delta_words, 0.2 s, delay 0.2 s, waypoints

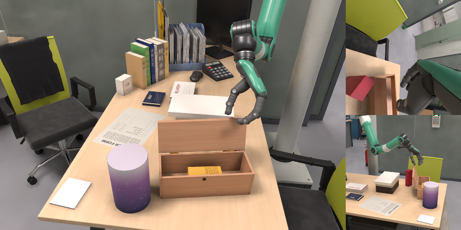R 205 481 730, -49 83 -27, 66 15 -74, 35, tips 21 29 153, 30 85 155, 6 86 155. Camera 1452, 0 55 83, 100 0 0

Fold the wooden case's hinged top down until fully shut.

R right 20 away 20 tipnear 9 cw 11 tipright 7t500500500i500502500m500501499
